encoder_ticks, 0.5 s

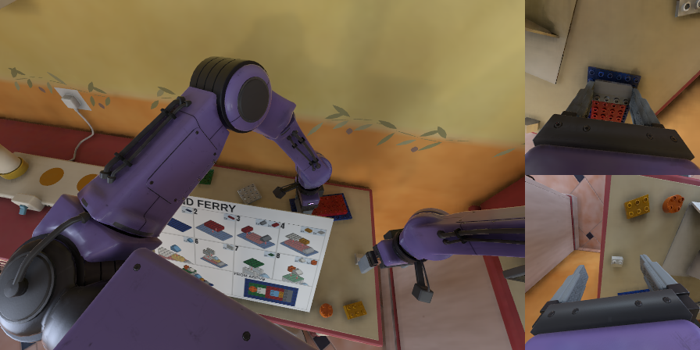R joints 132 8 19 121 -49 -27 33, 396 -161 113, 0 0 -100, -56 83 0, 94. L joints 110 -7 20 86 -25 -34 -3, 495 85 35, 0 0 -100, 82 57 0, 63. Torso joints 834. Base. Camera 114 33 738, 51 26 -82, 46 -89 0
3552,2143,2262,3427,1488,1742,2426,94,3304,1971,2270,3024,1765,1659,2008,63,834,0,0,2048

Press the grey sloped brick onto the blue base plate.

3552,2143,2262,3427,1488,1742,2426,94,3295,1966,2270,3013,1766,1652,2007,52,833,0,0,2048
